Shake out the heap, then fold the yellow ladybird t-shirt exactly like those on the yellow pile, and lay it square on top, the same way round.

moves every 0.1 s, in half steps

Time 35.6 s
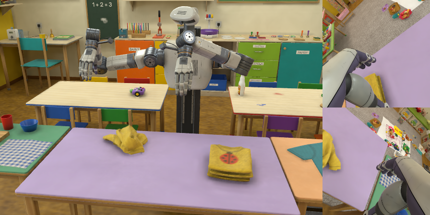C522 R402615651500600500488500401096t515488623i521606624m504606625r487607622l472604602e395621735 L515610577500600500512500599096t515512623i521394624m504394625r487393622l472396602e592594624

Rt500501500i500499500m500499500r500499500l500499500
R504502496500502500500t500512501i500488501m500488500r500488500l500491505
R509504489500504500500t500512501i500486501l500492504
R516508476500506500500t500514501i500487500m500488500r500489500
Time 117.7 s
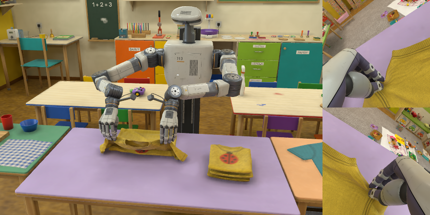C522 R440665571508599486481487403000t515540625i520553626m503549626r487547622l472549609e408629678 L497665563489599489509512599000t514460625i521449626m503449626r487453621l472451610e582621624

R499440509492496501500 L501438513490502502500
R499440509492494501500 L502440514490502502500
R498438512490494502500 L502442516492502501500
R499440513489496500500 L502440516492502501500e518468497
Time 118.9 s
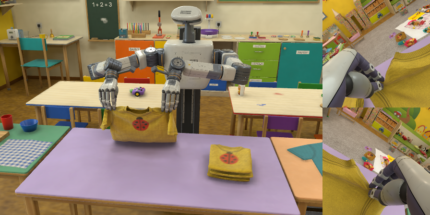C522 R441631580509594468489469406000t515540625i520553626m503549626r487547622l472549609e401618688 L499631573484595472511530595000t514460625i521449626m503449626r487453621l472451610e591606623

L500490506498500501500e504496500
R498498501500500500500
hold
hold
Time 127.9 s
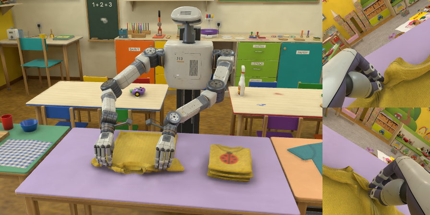C522 R439683543510592462489463408000t515540625i520553626m503549626r487547622l472549609e424640665 L492683537482592466511536593000t514460625i521449626m503449626r487453621l472451610e564631631

R481504491498502505500 L518504486496498495500
R489500494 L510500494498498496500
Re498492496
R498498501501500502500
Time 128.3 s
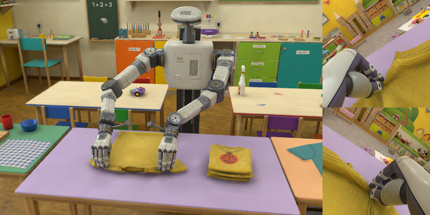C522 R435684541507592461489462408000t515540625i520553626m503549626r487547622l472549609e424639664 L495684535485592464511537592000t514460625i521449626m503449626r487453621l472451610e563631631

R498500501
hold
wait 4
L501500497
R499500498t501510496i500495498m501500499r500506501l499505501 L500500496t504477490i499510496m501504497r499495501l499495500
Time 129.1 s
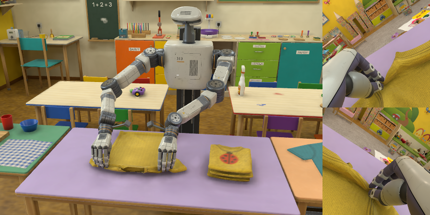C522 R435684541506592461489462408000t515540625i520553626m503549626r487547622l472549609e424639664 L495684534485592464511537592000t514460625i521449626m503449626r487453621l472451610e563631631

R500498496t500495499i501508500m501512500r500512501l498513501 L500498494t502499497i500493500m501490499r499484501l498485501
R500498494497500499500t500483499i500516500m501518501r499522501l500522500 L498498494498500501500t501516499i500483500m501484500r500479501l499478500
R500498494t500481500i500515500m500521501r500517500l501518499 L498498496t501521500i499481499m501481500r500480500l501484500
R500498494i500512499m500511499r501508499 L498498496t501519501i500485499m500488500r501490499
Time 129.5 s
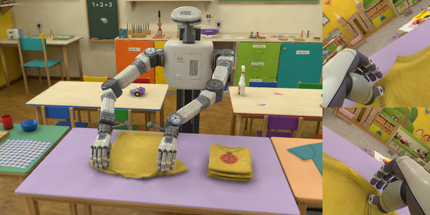C522 R435684540506592460489461409024t515527625i521567626m504567627r487566623l471569610e425638663 L495684533485592464511538592022t515471624i521434626m504433626r487432623l471431610e562631631

R500496494t500495500m500505499r501506499l501505499 L500498494t500508501i500493500r501496499l502495499
R500498494498500501500i500502500m500501499 L500496494498500501500t500501500i500498500l501496499
R498498496 L500498496r500499500
L498498496i500501500l500499500
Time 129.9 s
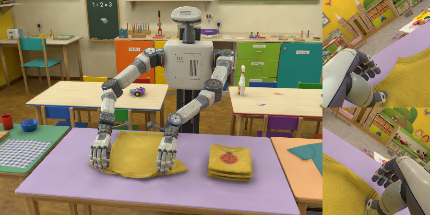C522 R435683539506591460489460409035t515522624i521572626m504572625r488572622l472574609e426638662 L495683532485592463511539592035t515478624i521428625m504428625r488428622l473426609e560630632

R499498498
hold
hold
hold
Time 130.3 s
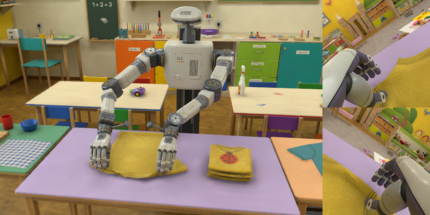C522 R435683539506591460489460409034t515522625i521572626m504572625r488572622l472574609e426638662 L494683532485592463511539591035t515478624i521428625m504428625r487428622l473425609e560630632

R500490500 L501490502
R499478503500498500500 L501478502500502500500
R497460503 L504460500
R494450507502496499500 L508450503502504499500e537470480
